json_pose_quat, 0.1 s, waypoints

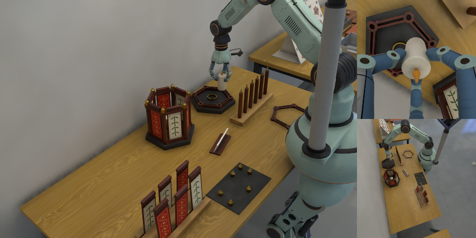R 537 -108 164, -6 1 -100, -29 96 2, 33, tips 0 -25 146, 22 11 146, -21 12 145. Base. Camera -370 1179 1069, 55 -59 -59, -75 -66 -4
{"arm": {"position": [0.537, -0.108, 0.164], "rotation": [0.029, 0.145, -0.989, -0.008], "gripper": 0.033, "thumb": [0.000, -0.025, 0.146], "index": [0.022, 0.011, 0.146], "middle": [-0.021, 0.012, 0.145]}, "base": [0.000, 0.000, 0.000]}

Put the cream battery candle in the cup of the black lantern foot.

{"arm": {"position": [0.576, -0.111, 0.130], "rotation": [0.024, 0.125, -0.992, -0.008], "gripper": 0.018, "thumb": [0.000, -0.005, 0.137], "index": [-0.002, -0.004, 0.132], "middle": [0.001, -0.003, 0.132]}}
